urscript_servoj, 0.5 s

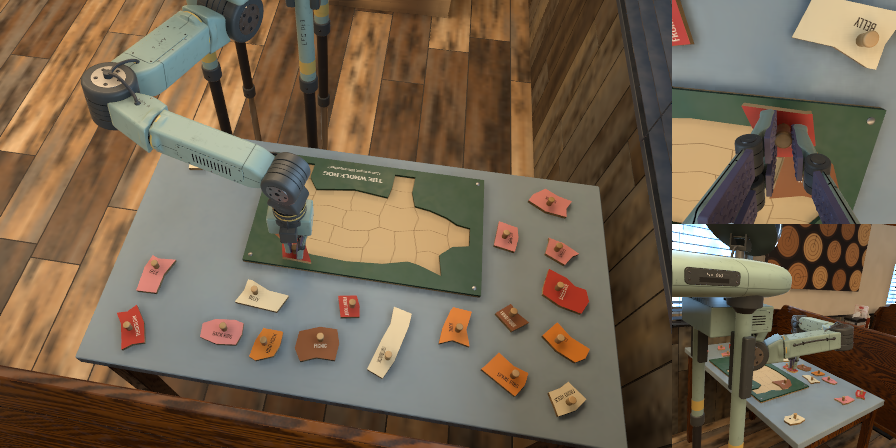R joints 25 99 -93 104 -82 85 -108, 673 221 85, -1 0 -100, 9 -100 0, 12. Torso joints 606. Base. Camera 1187 388 1069, -51 -8 -86, -16 99 0
servoj([0.4441, 1.7229, -1.6244, 1.8073, -1.4290, 1.4900, -1.8822])
rq_move(230)
set_torso([0.606])
set_base([0.000, 0.000, 0.0000])

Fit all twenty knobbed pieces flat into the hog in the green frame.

servoj([0.0522, 1.7150, -1.6512, 1.5526, -1.4204, 1.4927, -1.5827])
rq_move(239)
